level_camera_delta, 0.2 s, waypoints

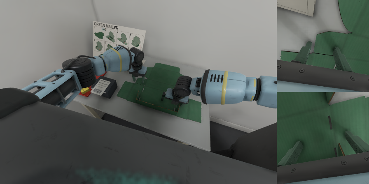R 212 547 310, 6 98 18, 94 0 -34, 110. L 3 548 490, 8 100 -4, 94 -8 -34, 56. Base. Head 16 55. Camera 563, 0 82 58, 100 0 0

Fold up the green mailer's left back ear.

R499518498498500499499 L508504496499500499500 B500500500
